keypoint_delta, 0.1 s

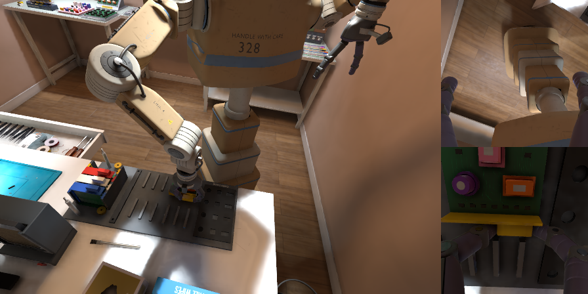R -46 653 360, 0 100 1, 99 0 -13, 34, tips 0 -25 146, 0 25 146. L 381 251 588, 0 100 0, -93 0 -38, 126, tips 0 75 146, 0 -74 147. Base. Camera 689, 8 72 69, 99 -11 0

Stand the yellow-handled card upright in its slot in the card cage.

R500478502515499499486499502t500505499i500494498 L500500500 B500500500
